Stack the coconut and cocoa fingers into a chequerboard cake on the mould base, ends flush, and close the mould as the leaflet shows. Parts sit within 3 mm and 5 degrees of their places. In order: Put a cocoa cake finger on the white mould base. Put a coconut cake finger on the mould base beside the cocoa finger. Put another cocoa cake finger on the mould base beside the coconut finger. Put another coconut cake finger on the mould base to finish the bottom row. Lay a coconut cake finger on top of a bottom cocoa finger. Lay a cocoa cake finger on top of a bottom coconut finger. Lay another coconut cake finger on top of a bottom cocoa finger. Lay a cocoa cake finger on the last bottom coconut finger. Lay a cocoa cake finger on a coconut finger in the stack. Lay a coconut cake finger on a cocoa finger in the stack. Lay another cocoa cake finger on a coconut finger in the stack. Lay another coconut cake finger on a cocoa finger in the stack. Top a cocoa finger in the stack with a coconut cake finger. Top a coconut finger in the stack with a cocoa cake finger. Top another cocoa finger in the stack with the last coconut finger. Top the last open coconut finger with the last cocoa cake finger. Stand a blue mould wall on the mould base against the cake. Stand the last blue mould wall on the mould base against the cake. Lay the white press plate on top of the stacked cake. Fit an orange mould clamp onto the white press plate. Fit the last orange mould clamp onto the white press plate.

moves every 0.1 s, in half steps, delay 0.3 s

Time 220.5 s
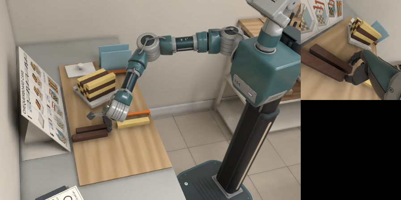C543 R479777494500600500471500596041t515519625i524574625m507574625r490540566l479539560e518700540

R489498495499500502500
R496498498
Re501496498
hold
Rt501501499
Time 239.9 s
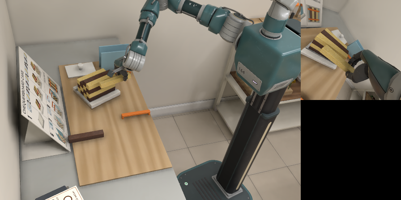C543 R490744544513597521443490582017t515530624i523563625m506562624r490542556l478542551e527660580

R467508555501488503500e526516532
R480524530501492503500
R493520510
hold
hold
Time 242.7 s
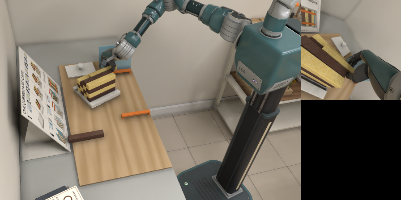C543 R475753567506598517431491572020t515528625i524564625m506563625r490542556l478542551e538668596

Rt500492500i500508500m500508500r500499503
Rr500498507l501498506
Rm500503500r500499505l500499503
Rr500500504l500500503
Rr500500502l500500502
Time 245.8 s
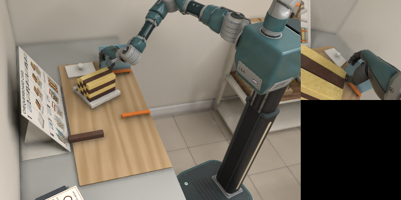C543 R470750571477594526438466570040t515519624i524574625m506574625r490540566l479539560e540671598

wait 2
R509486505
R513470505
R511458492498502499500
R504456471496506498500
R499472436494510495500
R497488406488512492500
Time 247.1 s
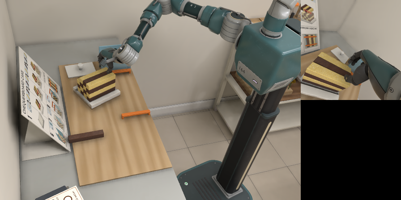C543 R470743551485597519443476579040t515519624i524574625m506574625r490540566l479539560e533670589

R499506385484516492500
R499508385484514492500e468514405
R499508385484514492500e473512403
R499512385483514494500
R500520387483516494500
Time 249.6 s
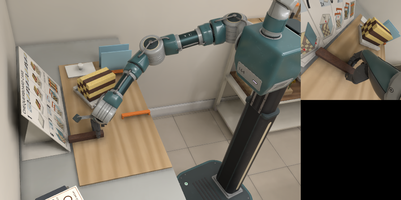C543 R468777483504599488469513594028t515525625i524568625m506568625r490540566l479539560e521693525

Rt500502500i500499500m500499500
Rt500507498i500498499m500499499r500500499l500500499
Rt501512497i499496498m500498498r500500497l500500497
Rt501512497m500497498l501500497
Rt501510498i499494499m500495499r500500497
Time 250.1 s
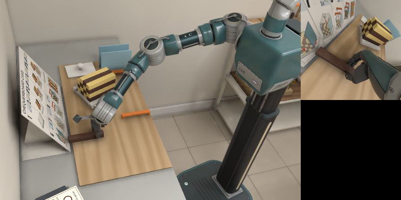C543 R468777483504599488469513594023t515526625i524564626m506564625r490540566l479539560e521693525

Rr500500497l501501497
Rm499495499
Rt501508498r500500497
Rr500500497l500500498
R503494499
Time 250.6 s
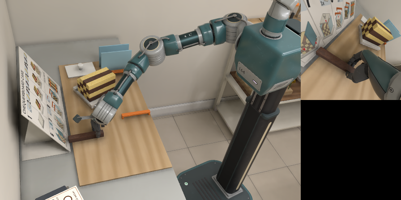C543 R468777483504599488469513594018t515530624i524563625m507564625r490540562l479540555e521693525

R502474501r500501497l500500498
R503448504
R503422513500498500500
R505410525500496500500r499501499l500501499e484450553
R504410549500494500500e487444574
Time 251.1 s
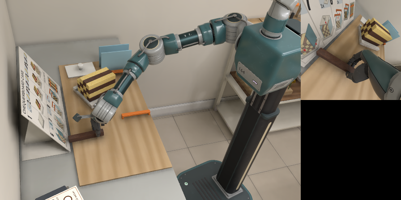C543 R468774483504599488469513594017t515531624i524563626m506563625r491541558l479540552e521692526

R505418570500492500500e490450585
R505432586501490498500r500501499l500501499e500456597
R506444593501488498500e509464601
R506458602501486498500e518472606
R506466607500486500500e525478605
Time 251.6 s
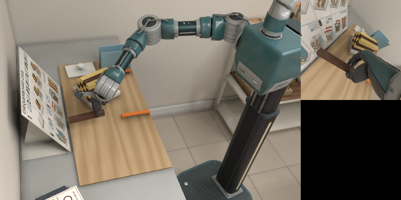C543 R468753494504599488464512593017t515531624i524563626m506563625r490542557l479541551e517680542

R505474608500486500500e530478599
R506478607500486500500
R506482607501486498500
R505482608501486498500
R507482609501486498500
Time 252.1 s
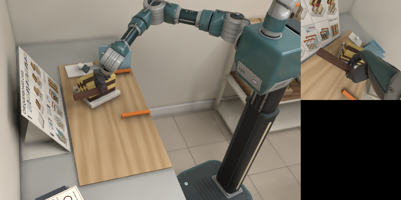C543 R469743521506599489453513587017t515531624i524563626m506563625r490542556l478542551e522672569

R507482609500486500500
R507480609500486500500
R505482608500486500500
R506492602500486500500
R505504590500488500500
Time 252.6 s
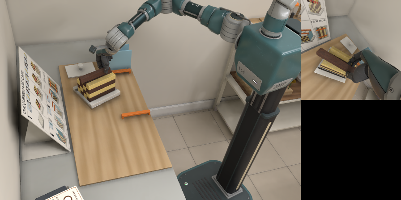C543 R470739550508599490442513581017t515531624i524563626m506563625r490542556l478542551e535670592

R504518563500492500500
R503526533
R503520511
R504508502
hold
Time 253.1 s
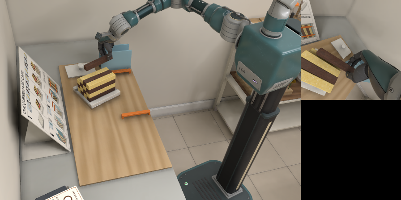C543 R470740572509599490435513574017t515531624i524563626m506563625r490542556l478542551e548670605

Rt500507498i499495498r500501500
hold
hold
R502514496498500508500
R502532496497500514500
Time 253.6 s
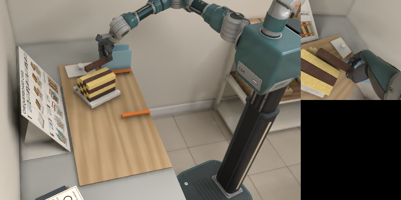C543 R470742572509599490435513575017t515531624i523563625m506563625r490543556l478542551e548670606

R504538497499500511500
R504532497
R504524497
R504518497
R504510497
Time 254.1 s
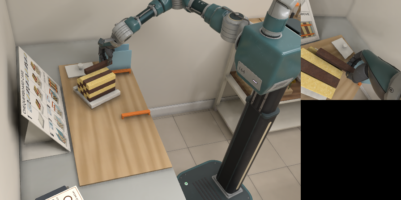C543 R470748572503599489434510574017t515531624i523563625m506563625r490543556l478542551e549671606

R504504497
hold
hold
R503498499
hold
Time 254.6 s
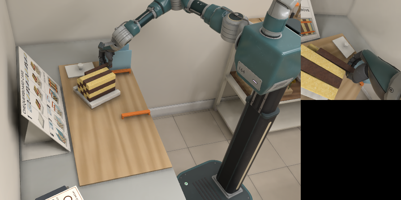C543 R470752572503599489434510574017t515531624i523563625m506563625r490543556l478542551e548672605

Rt500505499i500497499m500498499
Rt500502500i500499500m500499500
Rt500499500i500501500m500501500
Rt500499500i500501500m500501500
Rt500498500i500502500m500502500
Rt500498500i500502500m500503500
Rt500495500i500506500m500506500r500499501l500499501
Rt500492500i500508500m500509500r500500503l501497503
Ri500507500r500499504l500499504
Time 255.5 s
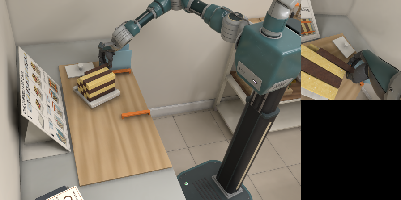C543 R470752572503599489434510574022t514528624i523564625m506565625r490543556l478542551e548672605

Rt501496500r500498507l500499503
Ri500502500l500500505
Rr500499504
Rr500500502l501500504
Rr500500502
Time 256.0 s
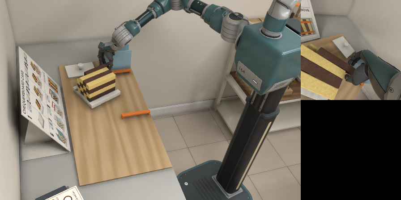C543 R470752572503599489434510574039t514520624i523573625m506574625r490542561l478540554e548672605

R504498500501498503500
R516496508504494505500
R528494516509490509500
R530492520512484515500
R526492516517480520500
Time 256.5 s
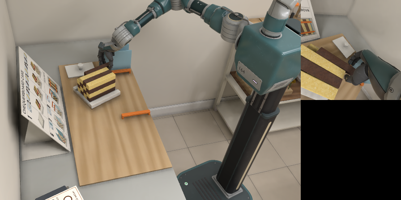C543 R470752572502599489434509574040t515520624i523574625m506574625r490540566l479539559e548672605

R523492512519478521500
R520494508519478521500
R512496511519478521500
R499496511518476523500
R492496512518476523500
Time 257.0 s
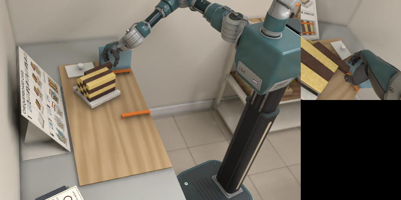C543 R475750576490599501424492564040t515520624i523574625m506574625r490540566l479539559e556670611

R490496511519476521500
R492496512519478521500
R491496509517478520500
R491498500511486514500
R488498489
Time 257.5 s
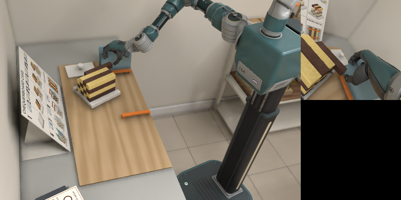C543 R474750580470595512416468544040t515520624i523574625m506574625r490540566l479539559e560670614

R486498484
R485498486
R485498486
R487496486
R488496485
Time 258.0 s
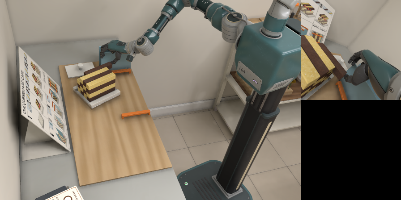C543 R470749579459590515416456532040t515520624i523574625m506574625r490540566l479539559e559670613

R488498485
R487498486
R487498486
R490498488
R495498493
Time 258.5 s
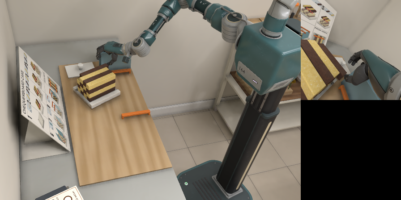C543 R466749576459590515416456533040t515520624i523574625m506574625r490540566l479539559e555672611

hold
R502496496
hold
hold
hold
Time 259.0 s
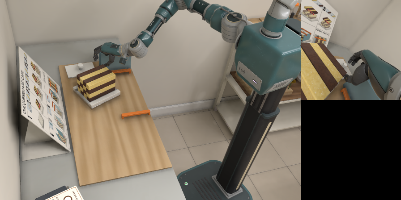C543 R463749574459590515416456533040t515520624i523574625m506574625r490540566l479539559e553672609

R507486504
R512472508
R513462509
R511462505
R505474503
R503490499
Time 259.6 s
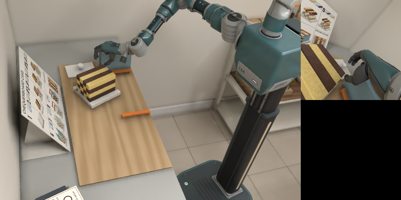C543 R464746574459590515416456532040t515520624i523574625m506574625r490540566l479539559e555672610

hold
hold
R505480503501504498500t500503500i500498500m501497500
R510462507498510495500t500505500i500495500m501495500
R513466514496520491500t500505500m500495500
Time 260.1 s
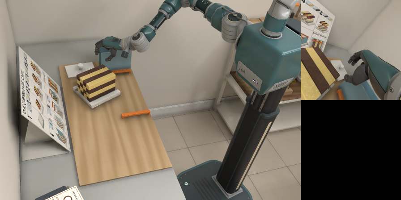C543 R465741575459590515416456532040t515520624i523574625m506574625r490540566l479539559e558670612

R518484518494528490500t500504500i500495500m500495500
R519496521493532487500t500501500i500499500m500499500
R520498522491532486500t500505499i500498499m500498499r500500499l500500499
R521498524489534486500t500501500i500498500m500498500r499500500l500500501
R523500525489534486500t500502500i500499500m500499500l500499500
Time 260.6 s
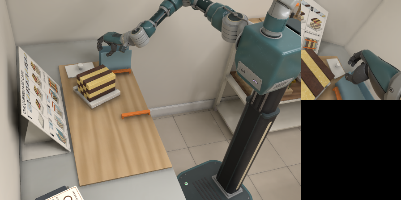C543 R467736578466592518419461544029t515525624i523569625m506569625r490540566l479539559e559670613

R521500524489534487500t500505499i500498500m500497500r500500499l500500499
R522500523489534487500t499500500i500499500m500499500r500500501l501500500
R523500525488534489500t500502500i500499500m500498500r501500500l501500500
R523498525488534489500t500497501m500501501r500500501l500500501
R522498527487536491500m500501500
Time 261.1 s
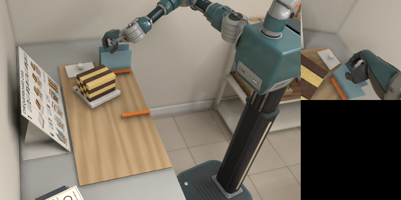C543 R473737584483597517432476569024t515528624i523567625m506566625r490540566l479539559e557670612

R523500525486534493500m500501500
R521500524486532493500
R519502523488528494500
R516508517491522495500
R511516513494514499500
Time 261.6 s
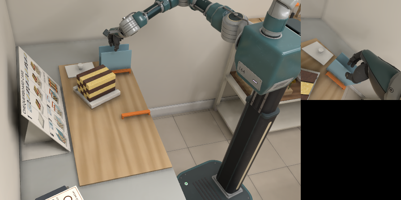C543 R478737591496600508455491589024t515527624i523566625m506566625r490540566l479539560e557669612

R506512505496508498500
hold
R504498497500500500500
hold
hold
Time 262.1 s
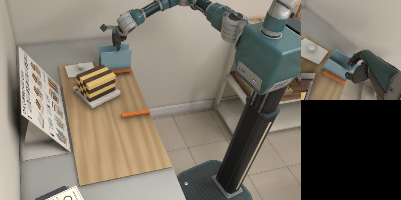C543 R481740595500600500471500596024t515527625i523566625m506566625r490540566l479539560e557669612

hold
R498524504t500504500i500498500m500497500
R495546509t500506500i500496500m500495500
R496548507
R501532503499498502500t500505500i500496500m500495500
